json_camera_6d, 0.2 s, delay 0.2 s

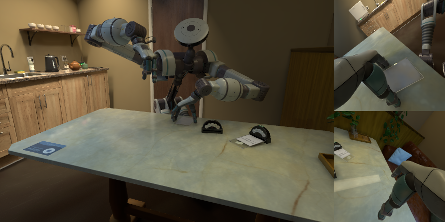R -88 -162 1017, 0 96 28, 42 25 -87, 85, tips 21 -14 152, 22 129 153, 8 55 93. L 117 55 1343, 0 96 28, 92 10 -37, 118, tips 22 11 152, 30 -127 154, 6 -127 154. Camera 447, 0 -96 -28
{"right": {"position": [-0.088, -0.162, 1.017], "rotation": [0.908, -0.118, 0.403, 0.420, 0.252, -0.872], "gripper": 0.085, "thumb": [0.021, -0.014, 0.152], "index": [0.022, 0.129, 0.153], "middle": [0.008, 0.055, 0.093]}, "left": {"position": [0.117, 0.055, 1.343], "rotation": [0.383, -0.259, 0.887, 0.924, 0.105, -0.368], "gripper": 0.118, "thumb": [0.022, 0.011, 0.152], "index": [0.030, -0.127, 0.154], "middle": [0.006, -0.127, 0.154]}}

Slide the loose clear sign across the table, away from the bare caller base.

{"right": {"position": [-0.088, -0.162, 1.017], "rotation": [0.908, -0.119, 0.403, 0.420, 0.252, -0.872], "gripper": 0.085, "thumb": [0.021, -0.014, 0.152], "index": [0.022, 0.130, 0.153], "middle": [0.008, 0.055, 0.093]}, "left": {"position": [0.117, 0.059, 1.344], "rotation": [0.383, -0.259, 0.887, 0.924, 0.103, -0.369], "gripper": 0.118, "thumb": [0.022, 0.011, 0.152], "index": [0.030, -0.128, 0.154], "middle": [0.006, -0.128, 0.154]}}
